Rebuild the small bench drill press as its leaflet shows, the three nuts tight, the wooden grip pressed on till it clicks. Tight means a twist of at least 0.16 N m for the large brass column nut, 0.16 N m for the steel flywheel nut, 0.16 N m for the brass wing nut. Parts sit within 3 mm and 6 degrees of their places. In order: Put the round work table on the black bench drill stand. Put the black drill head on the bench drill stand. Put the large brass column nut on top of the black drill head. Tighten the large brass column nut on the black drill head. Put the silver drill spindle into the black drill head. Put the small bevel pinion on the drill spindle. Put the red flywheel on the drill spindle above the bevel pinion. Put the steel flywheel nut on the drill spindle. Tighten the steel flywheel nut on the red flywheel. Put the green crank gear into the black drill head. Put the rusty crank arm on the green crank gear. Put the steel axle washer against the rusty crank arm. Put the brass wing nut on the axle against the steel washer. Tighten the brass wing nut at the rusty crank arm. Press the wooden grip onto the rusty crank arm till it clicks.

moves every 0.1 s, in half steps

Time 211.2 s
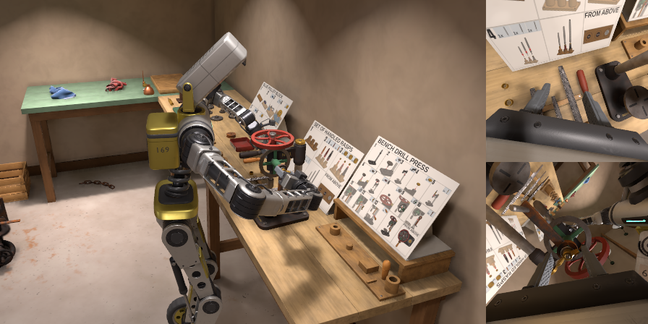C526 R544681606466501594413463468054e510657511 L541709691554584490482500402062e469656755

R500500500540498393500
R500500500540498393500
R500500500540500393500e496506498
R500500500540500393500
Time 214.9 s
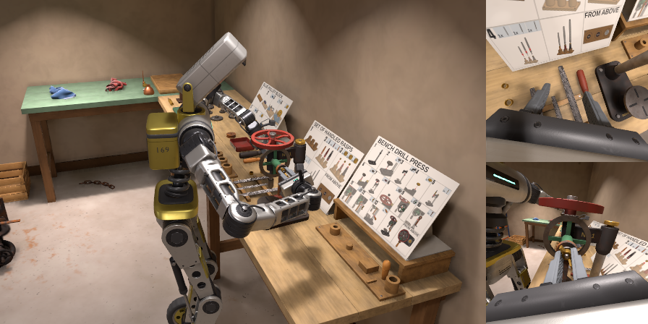C526 R544681606465500594591475534017e505673513 L541709691554584490482500402062e469656755

R502500502460502607500
R502500502460502607500
R502500502460502609500
R502500502460502609500e506476496
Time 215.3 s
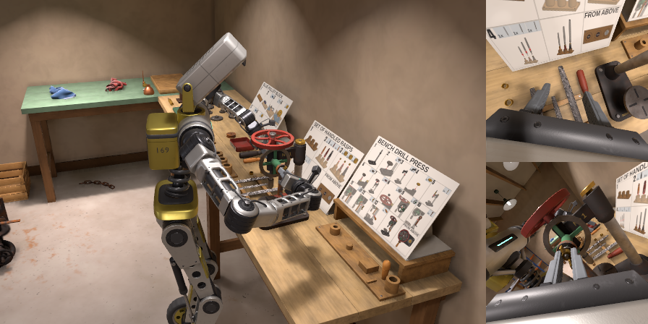C526 R544681606465500594577558528017e506669512 L541709691554584490482500402062e469656755

R502500502460502607500
R502500502460502607500
R504500502460502607500
R504500502460502607500
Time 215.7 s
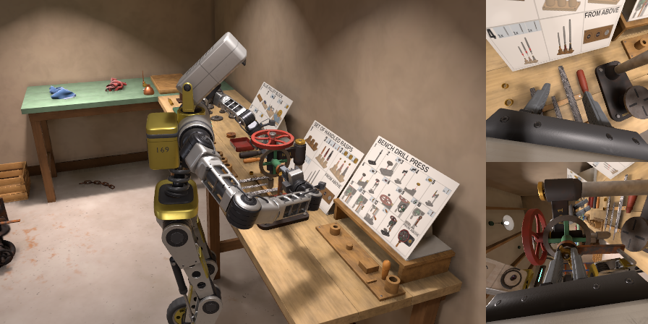C526 R544681606465500594508600504017e508665511 L541709691554584490482500402062e469656755

R504502502458502607500
R504502502458502607500
R502502502458502607500e508478500
R502502502458502607500
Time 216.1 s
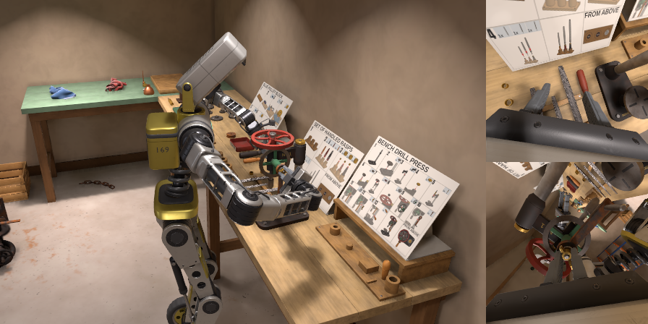C526 R544680606465500594434571476017e509661511 L541709691554584490482500402062e469656755

R502502502458500607500
R502502502460500607500
R502504502460500607500
R502504502458500609500
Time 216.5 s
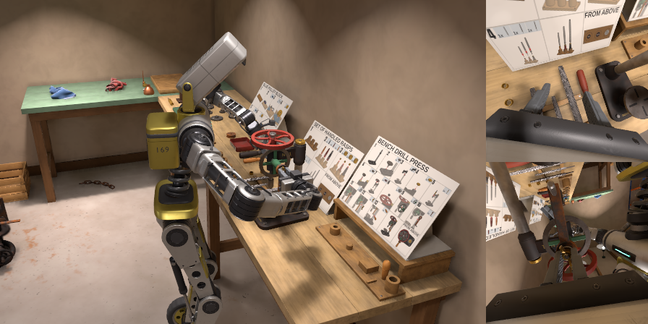C526 R544680606465500594406493465017e510658511 L541709691554584490482500402062e469656755

R502504502458500609500
R500504502460500607500e508480502
R500502500460502607500
R500502500458500607500
